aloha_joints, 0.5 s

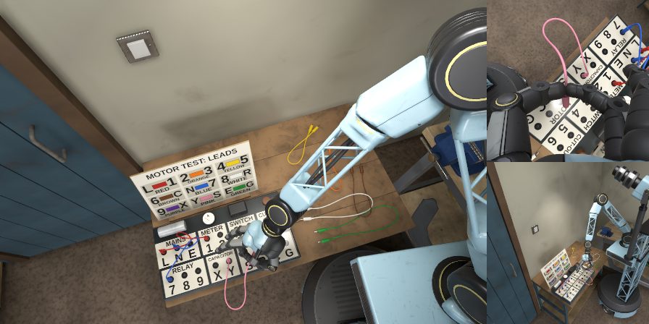R joints -19 39 45 133 17 7 -13, 226 508 210, -29 41 -86, 66 74 14, 0, tips 0 -15 159, 30 95 176, 0 5 162, -30 95 177. Torso joints 522. Camera 108 483 1172, 42 0 -91, -14 -99 -6
[-0.339, 0.678, 0.784, 2.319, 0.299, 0.116, -0.222, 0.00, 0.000, -0.015, 0.159, 0.030, 0.095, 0.176, 0.000, 0.005, 0.162, -0.030, 0.095, 0.177, 0.522]

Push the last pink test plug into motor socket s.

[-0.130, 0.966, 0.969, 2.306, 0.276, 0.037, -0.376, 0.00, 0.000, -0.008, 0.155, 0.030, 0.094, 0.176, 0.000, -0.007, 0.154, -0.030, 0.094, 0.177, 0.521]
